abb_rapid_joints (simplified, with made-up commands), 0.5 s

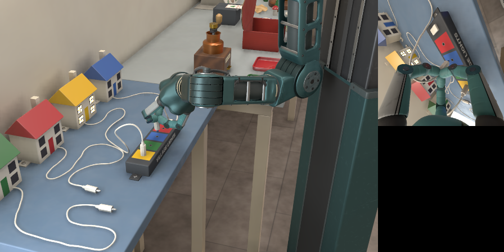R joints -17 -15 118 -74 -103 -72, 349 -117 80, 37 -50 -78, 25 86 -44, 1, tips 0 -10 138, 4 3 135, -9 5 138. Torso joints 757. Base. Camera 544 856 606, -24 -84 -48, -96 28 0
MoveAbsJ [-16.8,-14.8,118.2,-73.9,-102.8,-71.7], v10, fine, tool0;
g_MoveTo 0.8;
Set_thumb [0.0,-10.3,137.6];
Set_index [4.5,2.6,134.6];
Set_middle [-9.2,5.3,137.5];
Set_torso [757.0];
Set_base [0.0,0.0,0.0];

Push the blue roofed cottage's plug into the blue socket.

MoveAbsJ [-15.6,-13.0,117.4,-71.1,-108.4,-65.2], v30, fine, tool0;
g_MoveTo 0.0;
Set_thumb [0.0,-1.3,131.2];
Set_index [-1.6,-0.4,130.1];
Set_middle [1.7,-1.6,129.2];
